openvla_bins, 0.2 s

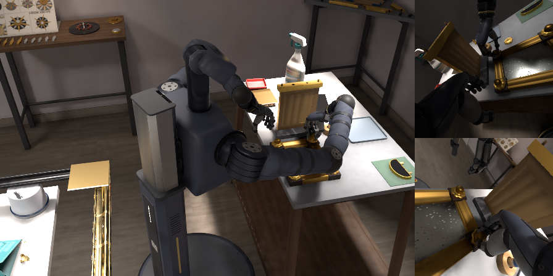R 449 -12 1799, 2 80 60, -73 -40 55, 17, tips 17 32 124, 21 64 125, 4 63 125, -12 58 122, -28 60 109. L 230 -34 1750, 2 80 60, -83 35 -43, 58, tips 15 -10 124, 21 -84 126, 4 -83 125, -12 -84 122, -28 -86 109. Base. Camera 1887, -2 -80 -60

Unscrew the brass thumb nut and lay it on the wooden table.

128 128 128 127 87 96 5 128 123 129 128 131 129 128 129 128 128 128 128 128 128 128 128 128 128 128 128 128 154 128 128 128 128 128 128 128 128 128 128 128 128 128 128 128 128 128 128
